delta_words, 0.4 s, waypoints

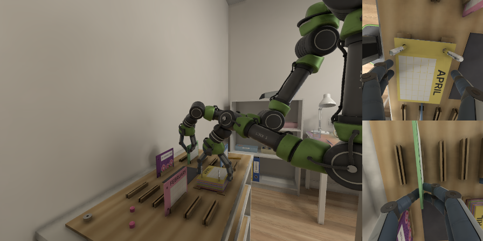R 33 267 892, 7 99 12, 88 0 -47, 0, tips 0 -9 144, 12 7 146, -12 7 146. L 127 303 663, 1 100 -1, -88 1 48, 117, tips 0 68 146, 12 -66 147, -12 -66 147. Base. Camera 357, 0 11 99, 100 3 0

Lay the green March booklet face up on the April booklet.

R up 4 tipaway 0t500515492i500489495m500488494 L right 1 up 39 away 6 tipaway 1 cw 1 tipleft 2 close 1t500500500i500500500m500500500 B500500500
